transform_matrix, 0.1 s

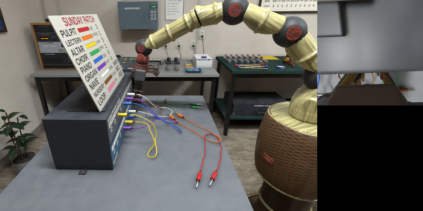R 708 -429 65, 15 -6 -99, -32 -95 1, 21. Base. Camera 894 553 494, -27 -87 -42, -95 30 -1
matrix: 0.934 -0.323 0.155 0.708 -0.317 -0.946 -0.062 -0.429 0.167 0.009 -0.986 0.065; gripper: 0.021
base: 0.000 0.000 0.000

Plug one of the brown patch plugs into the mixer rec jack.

matrix: 0.934 -0.323 0.155 0.700 -0.317 -0.946 -0.062 -0.427 0.167 0.009 -0.986 0.065
